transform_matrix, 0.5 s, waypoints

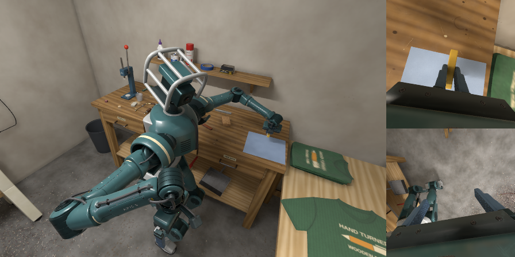R 269 -399 259, 0 0 -100, 0 -100 0, 110. L 481 544 77, -3 54 -84, 100 7 0, 17. Base. Camera 424 -623 836, -34 73 -59, 89 45 5
right matrix: 1.000 0.000 0.000 0.269 0.000 -1.000 -0.001 -0.399 0.000 0.001 -1.000 0.259; gripper: 0.110
left matrix: -0.057 0.998 -0.034 0.481 0.837 0.066 0.544 0.544 0.545 0.002 -0.839 0.077; gripper: 0.017
base: 0.000 0.000 0.000

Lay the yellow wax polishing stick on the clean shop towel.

right matrix: 1.000 0.000 0.000 0.269 0.000 -1.000 -0.001 -0.398 0.000 0.001 -1.000 0.259
left matrix: -0.056 0.998 -0.036 0.479 0.836 0.066 0.544 0.544 0.546 0.000 -0.838 0.025; gripper: 0.000
base: -0.001 0.000 0.000
